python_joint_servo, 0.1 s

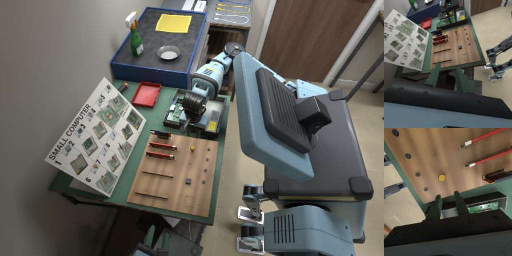R joints 134 35 -98 110 -79 87 -11, 466 -130 100, 1 0 -100, 100 -9 1, 30. L joints -32 102 77 100 -36 73 -93, 477 318 247, 15 -80 -58, -87 17 -46, 36. Torso joints 379. Base. Camera 366 412 911, 11 -57 -81, -98 -20 0
right.servo_j([2.336, 0.606, -1.704, 1.916, -1.371, 1.510, -0.188])
right.gripper.move(0.030)
left.servo_j([-0.563, 1.782, 1.345, 1.748, -0.634, 1.271, -1.615])
left.gripper.move(0.036)
torso.move(0.379)
base.move(0.000, 0.000, 0.000)

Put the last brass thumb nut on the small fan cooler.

right.servo_j([2.307, 0.548, -1.680, 1.905, -1.393, 1.507, -0.504])
